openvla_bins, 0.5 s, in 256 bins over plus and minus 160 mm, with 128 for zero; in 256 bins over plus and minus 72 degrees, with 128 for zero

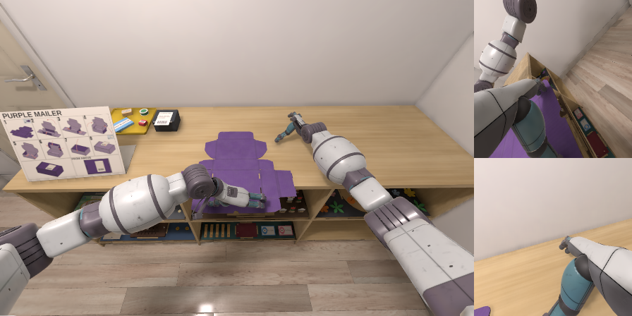R 246 -159 1049, -56 20 80, 49 -70 52, 119, tips 21 -45 130, 30 160 131, 6 160 132. L -1 189 771, 1 44 90, -100 -1 2, 119, tips 22 44 130, 30 -160 131, 6 -160 132. Base. Head 0 48. Camera 708, 0 -67 -75

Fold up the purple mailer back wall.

128 129 129 128 128 128 255 128 128 128 128 128 128 128 128 128 128 129 128 128 128 128 255 128 128 128 128 128 128 128 128 128 128 128 128 128 128
